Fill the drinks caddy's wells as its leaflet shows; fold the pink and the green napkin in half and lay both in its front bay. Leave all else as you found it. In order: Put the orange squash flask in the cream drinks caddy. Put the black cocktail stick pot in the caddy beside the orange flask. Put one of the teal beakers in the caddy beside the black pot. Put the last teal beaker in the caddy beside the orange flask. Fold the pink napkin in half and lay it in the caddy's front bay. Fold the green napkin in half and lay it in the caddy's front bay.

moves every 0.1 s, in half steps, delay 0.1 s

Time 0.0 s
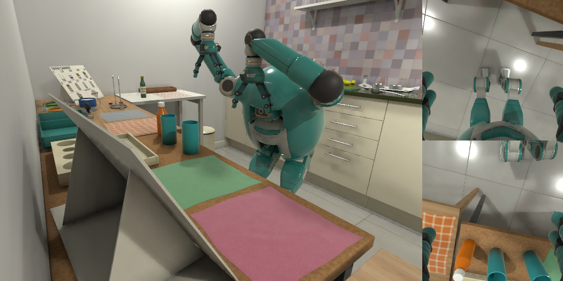C519 R498520540501600500577499436126t500425646i512574647m488574647e486477611 L539545479500600500422500563126t500575645i512426647m488426647e583520430

hold
R500496500e507492503 L500496500
R501484502e519476506 L500484500e501484502
R501470502e528458509 L501468502e503470505
R501456502498500501500e536446509 L501456502498500501500e505458507
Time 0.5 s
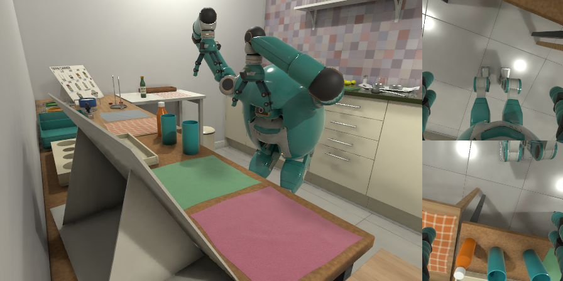C519 R498518540501600500577499436126t500425646i512574647m488574647e488475612 L539542479500600500422500563126t500575645i512426647m488426647e583518430

R501446502e537442508 L501446502e505450507
R501448502e532444504 L500448500e505452507
R500456500e527446503 L500454500e506456505
R500460500e521448502 L500460500e506458505
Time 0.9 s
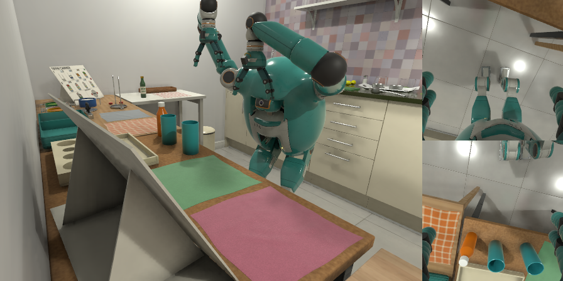C519 R499507540500600499577499436126t500425646i512574647m488574647e495463614 L539531479500600499422500563126t500575645i512426647m488426647e584508431

R500460500e515450504 L500460500e509458506
R500458500498500501500e509452503 L500458500e509456506
R500458500e508452501 L500456500e510454508
R500460500e508452501 L500460500e510456508
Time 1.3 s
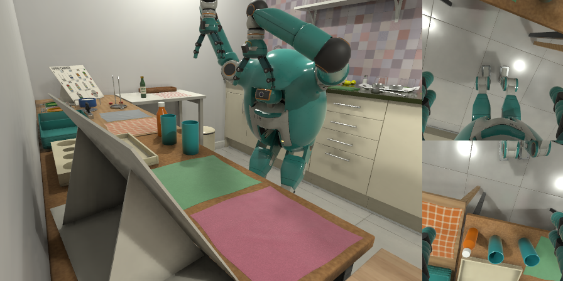C519 R499496540500600499577499436126t500425646i512574647m488574647e500449614 L539520479500600499422500563126t500575645i512426647m488426647e586496433

R500462500e507452500 L500464500e513458508
R499468498e504450499 L500470500e513460508
R498480497502500499500e503450498 L497480500e516468509
R498496497 L497496500502500499500
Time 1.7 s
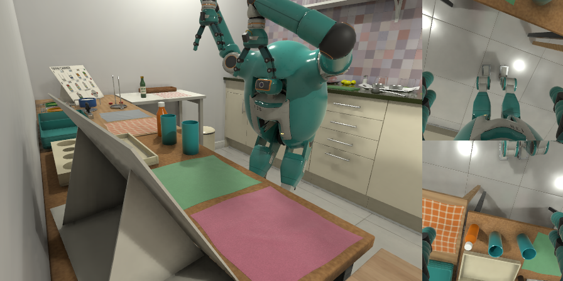C519 R498490540500600499577499436126t500425646i512574647m488574647e501441614 L539514479500600499422500563126t500575645i512426647m488426647e588489435

R498502497502500499500 L499504498
hold
L500494500
hold
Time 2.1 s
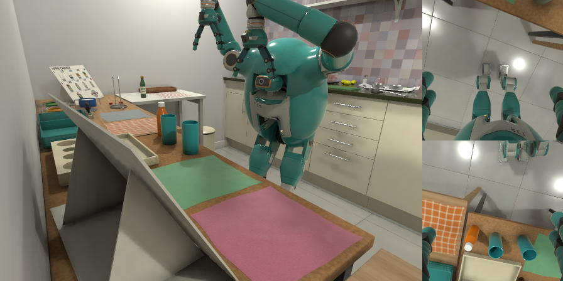C519 R498490539501600500577500436126t500425646i512574647m488574647e501437613 L539514479500600500422500563126t500575645i512426647m488426647e589488435

hold
R500500500
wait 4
R497502500500496500500t500503500i500497500m500497500 L513506484500492500500t500497500i500504500m500504500e529490489
R496506498500494500500t500512500i500489500m500489500e480508499 L525516466500482500500t500488500i500512500m500512500e557482480
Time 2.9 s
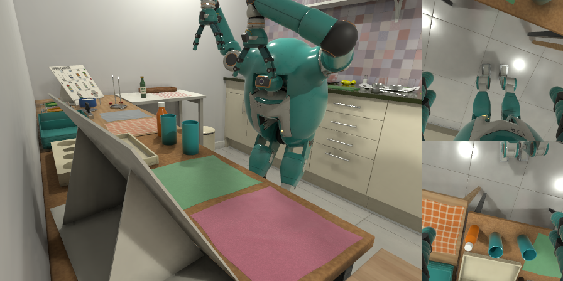C519 R498490540501600500577500436126t500425646i512574647m488574647e501437613 L539514479500600500422500563126t500575645i512426647m488426647e589488435

R495510496500492500500i500488500m500488500e471514496 L537524448500474500500t500488500i500512500m500512500e583474476
R489512495500488500500t500510499i500489499m500489499e471516496 L541530437500468500500t500489500i500511500m500511500e599466478
R487512495500484500500t500507499i500490499m500490499e473514497 L546530434500464500500t500493500i500511500m500511500e605464486
R487516495500484500500t500506500i500489500m500489500e472514495 L548532432500464500500t500494500i500511500m500511500e595484490
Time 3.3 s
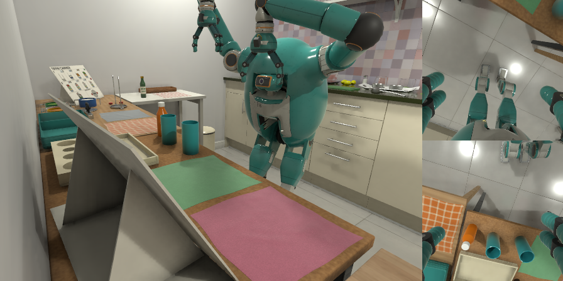C519 R496492539501600500581499442107t500437646i512561647m488561647e496440613 L546519469500600500412500547107t500563646i512439647m488439647e606482431

R487518495500484500500t500506500i500488500m500488500e474514494 L548532432500464500500t500495500i500511500m500511500e585504492
R485518493500482500500t500506500i500487500m500487500e474516494 L547532431500464500500t500494500i500511500m500511500
R485518493500482500500t500507500i500488500m500488500e475516496 L545532432500466500500t500493500i500511500m500511500
R487518495498482501500t500508500i500488500m500488500e477516494 L548532432500466500500t500492500i500511500m500511500
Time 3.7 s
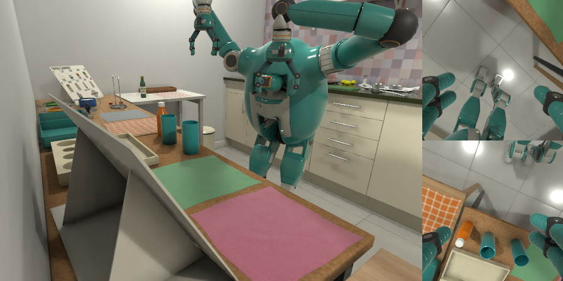C519 R493496538501600500588499452086t500444646i512548647m488548647e490443611 L557526454500600500402500522087t500556646i512451647m488451647e625482429

R485516496498482501500t500509500i500489500m500489500e478516496 L548532432500464500500t500491500i500512500m500512500
R484518494500482500500t500509500i500495500m500495500e478514493 L546532434500464500500t500491500i500512500m500512500
R485518493500482500500t500509500i500496500m500496500e484510491 L545532432500466500500t500491500i500505500m500505500
R485518493501482502500t500509500i500498500m500498500e488508494 L547532431500466500500t500491500i500505500m500505500
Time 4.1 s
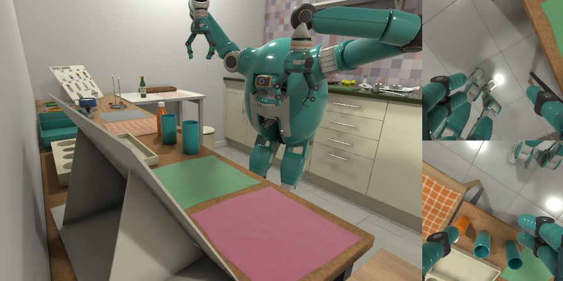C519 R490500536501600500594499465065t500454646i512536647m488536647e485446610 L567534439500600500400500495064t500546646i512465647m488465647e641484430

R485518493501482502500t500501500i500499500m500499500e491506494 L547532431499464498500t500490500
R485518493500482500500t500506499i500493499m500493499 L546530434499464498500t500498499i500503499m500503499
R484518494500484500500t500503500i500499500m500499500 L546532434500464500500t500491498i500509498m500509498
R485518496500484500500t500506500i500496500m500496500 L547532431498464501500t500498500i500501500m500501500
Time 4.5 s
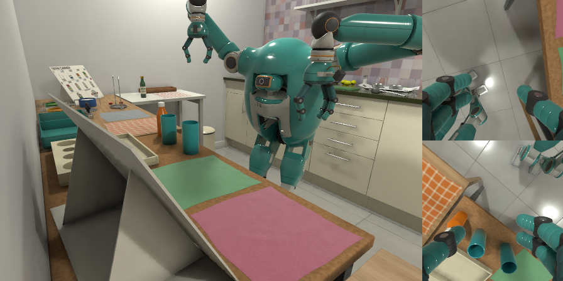C519 R487504535500600500598500480054t500461645i512532646m488532646e482448609 L579541423500600501406500466050t500537646i512470647m488470647e653486434

R489514495500484500500t500513498i500493499m500493499 L547532431498466501500t500491499i500505499m500505499
R489512495498486501500t500502500i500502500m500502500 L545532435500466500500t500499501i500496501m500496501
R492510496498490501500 L538526447500470500500t500499500
R493508497500494500500 L530520459499478498500
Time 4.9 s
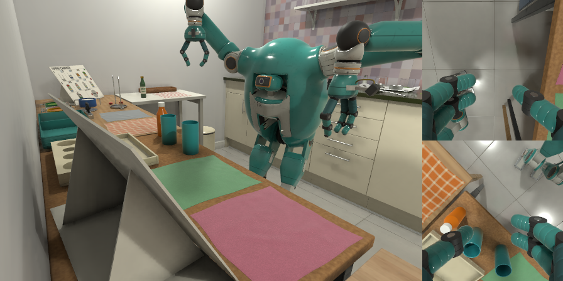C519 R484507534500600500599500490040t500470644i512528646m488528646e481449608 L588548410500600501416500445040t500530645i512473646m488473646e658487435

L516510477499488498500
L504504492
hold
hold
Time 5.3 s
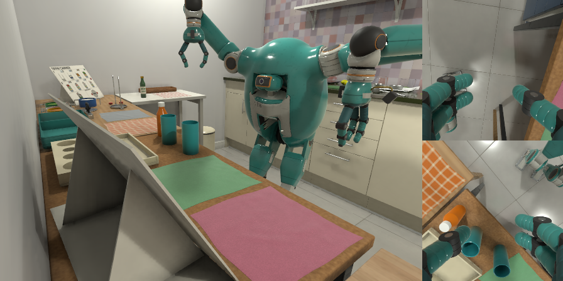C519 R483508533500600500600500492050t500466645i512533646m488533646e481449608 L593550404500600500423501436044t500531645i512470647m488470647e659488436

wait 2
R498500501
R492498503
R485498506497500500500
R479496508496502501500e497510517
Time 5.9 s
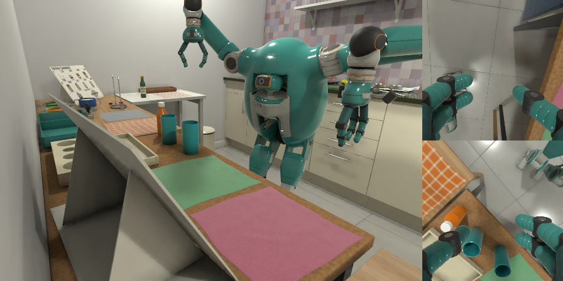C519 R482508534500600500600500492050t500466645i512533646m488533646e480449608 L593550404500600500423500437044t500531645i512470647m488470647e659488436

R471496511494502502500e500508522
R465494512494502502500e498512526
R460496516493502500500e493520529
R455500519491502501500e490526531
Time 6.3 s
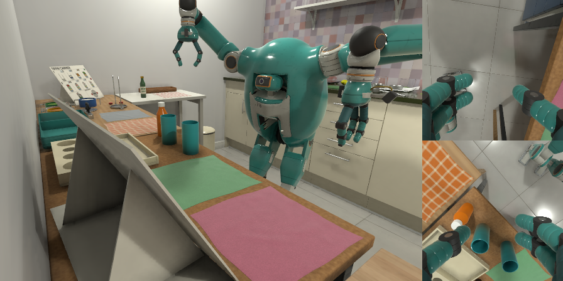C519 R476507536500600495600500491050t500466645i512533646m488533646e480452613 L592550404500600500423500437044t500531645i512470647m488470647e659488436

R452502519490502500500e490528531
R450506520492500499500e488532528
R449512518492498499500e484538526
R451516517492496499500e483542524
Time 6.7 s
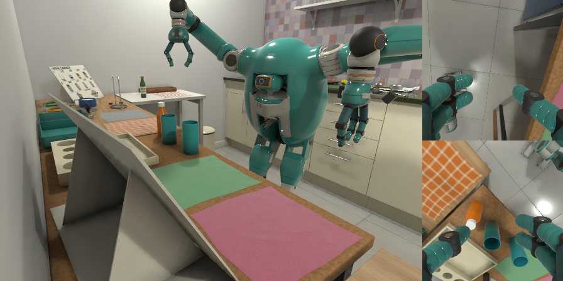C519 R465508540501599488600498491050t500466645i512533646m488533646e477459619 L592551404500600500423501437044t500531645i512470647m488470647e659488436

R453522513493494497500e479544519
R457530508493492497500
R460534501493490497500e475546505
R465538495496488498500e471548496
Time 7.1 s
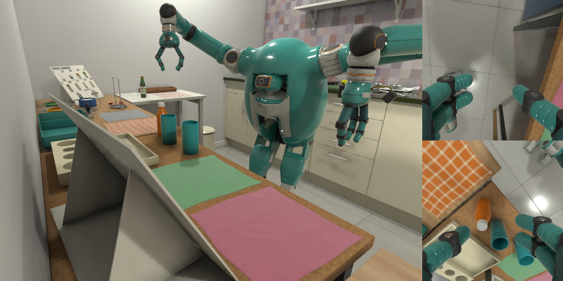C519 R455514541505598481600495498050t500466645i512533646m488533646e471471624 L592550404500600500423500437044t500531645i512470647m488470647e659488436

R470542489498484497500
R475544481500482497500e468542478
R481544477502480499500e468540471
R487540468501476502500e469534463
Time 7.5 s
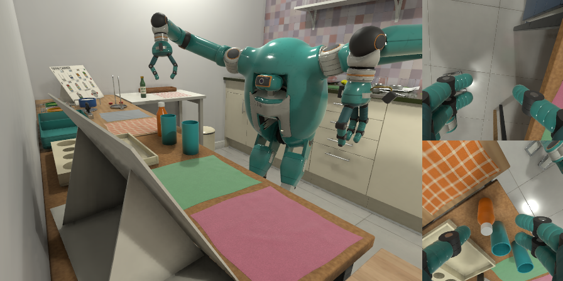C519 R450522538509598481599493509050t500466645i512533646m488533646e466478621 L592550404500600500423500437044t500531645i512470647m488470647e659488436

R492542467504476502500e473528461
R494534463505476504500e476518458
R496530463506476505500e478512454
R499526464506476505500e481510455
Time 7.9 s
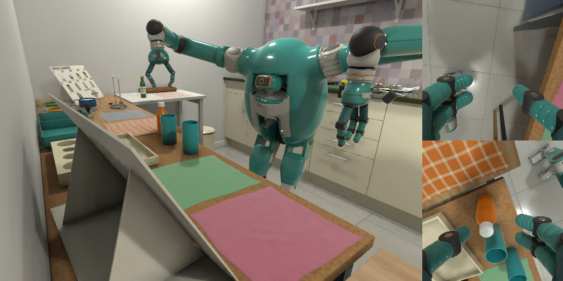C519 R448530531510599486596494527050t500466645i512533646m488533646e460485612 L592550404500600500423500437044t500531645i512470647m488470647e659488436

R500522466507476507500e485502454
R502518467507478507500e489496459
R501514470508480509500e491496462
R500510476508482509500e494492463
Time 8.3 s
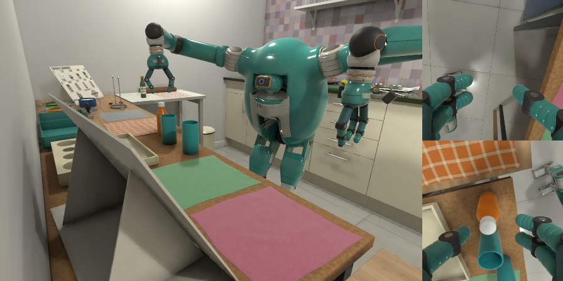C519 R448535523507600493590497543050t500466645i512533646m488533646e456485603 L592550404500600500423500437044t500531645i512470647m488470647e659488436

R498508480506484508500e495492469
R500504483505488507500e498492477
R501502487503490505500e498494480
R499502491503492505500e498498487
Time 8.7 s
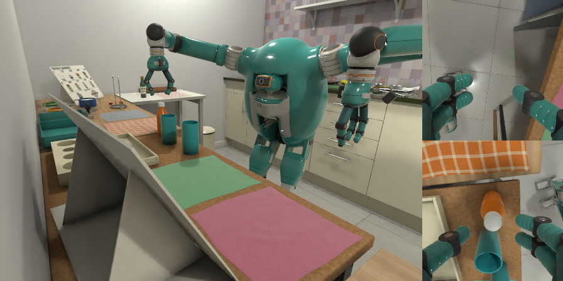C519 R448537519502600499585499553050t500466645i512533646m488533646e455484596 L592551404501600500423501437044t500531645i512470647m488470647e659488436

R498500494e500496493
hold
hold
hold
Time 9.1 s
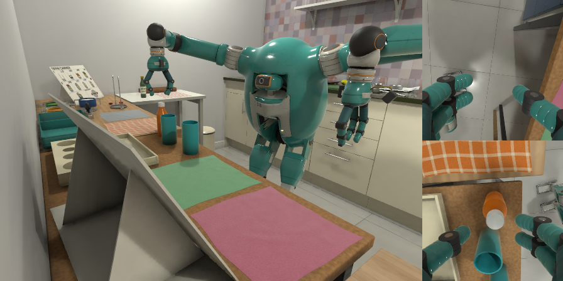C519 R448537518500600500583500555050t500466645i512533646m488533646e455483593 L592550404500600500423500437044t500531645i512470647m488470647e659488436

hold
R506522498t500502500i500498500m500498500
R510546498t500505500i500495500m500495500
R509556499
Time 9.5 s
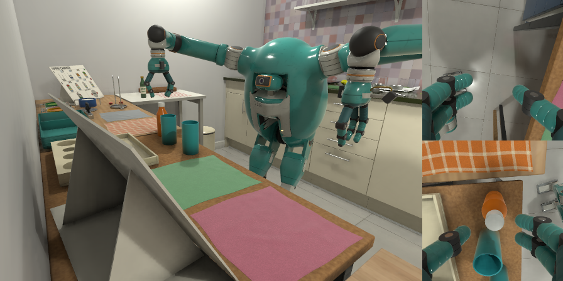C519 R449540518500600500583500555049t500467645i512533646m488533646e454484593 L592550404500600500423500437044t500531645i512470647m488470647e659488436

R503550498t500505500i500495500m500495500
R500532500t500505500i500495500m500495500
Rt500505500
Rt500505500i500496500m500496500
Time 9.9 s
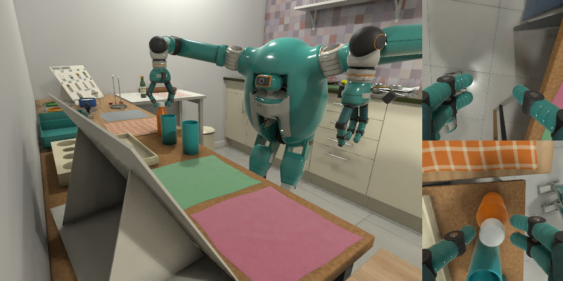C519 R449549518500600500583500555037t500473645i512527646m488527646e454487593 L592550404500600500423500437044t500531645i512470647m488470647e659488436

Rt500505500i500496500m500496500
Rt500505500i500496500m500496500
Rt500505500i500496500m500496500
Rt500505500i500496500m500496500
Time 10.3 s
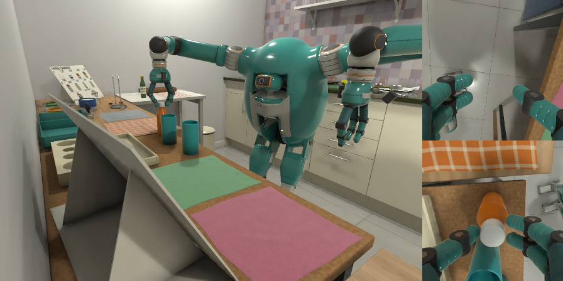C519 R449549518500600500583500555026t500479645i512522646m488522646e454487593 L592550404500600500423500437044t500531645i512470647m488470647e659488436

Rt500505500i500496500m500496500
Rt500499500i500496500m500496500
Rt500499500i500496500m500501500
Rt500502500i500501500m500499500
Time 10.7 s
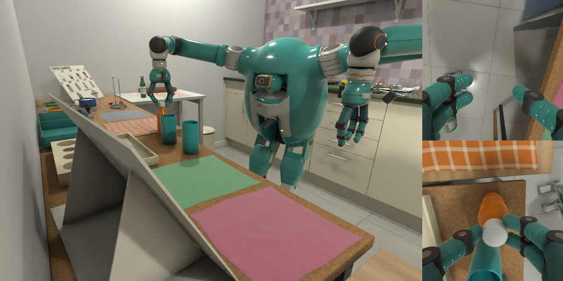C519 R449548518500600500583500555022t500480646i512519646m488520647e454487593 L592550404500600500423500437044t500531645i512470647m488470647e659488436

R499498498t500510497i500497499m500497499
R493482486t500515495i500493497m500491497
R482466471t500512495i500491497
R466460444t500512495i500490496m500488496
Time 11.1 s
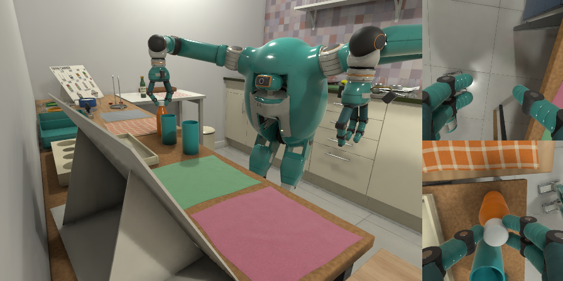C519 R448546516500600500583500555019t500483645i512519646m488520647e454487592 L592550404500600500423500437044t500531645i512470647m488470647e659488436

R451464422t500512495i500489496
R442468409500498500500t500514494i500488496m500487496e501502397
R440474407e510496388
R444478412
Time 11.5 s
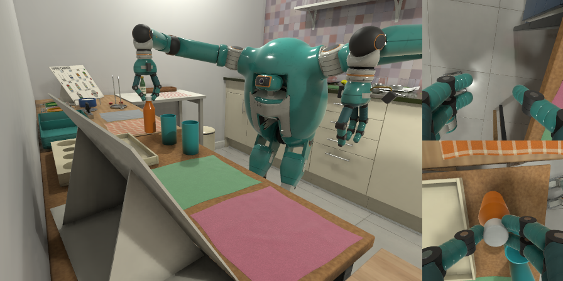C519 R437539499501600500583499556018t500483645i512518646m488519646e453487575 L592551404501600500423501437044t500531645i512470647m488470647e659488436

R446476418
R454482430
R463486443
R478490464
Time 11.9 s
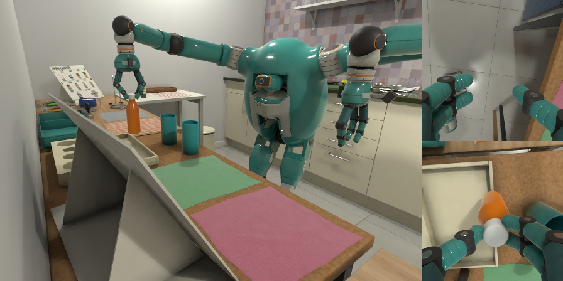C519 R427535482501600500583499556018t500483645i512518646m488519646e459487551 L592550404501600500423500437044t500531645i512470647m488470647e659488436

R490494485
hold
hold
hold
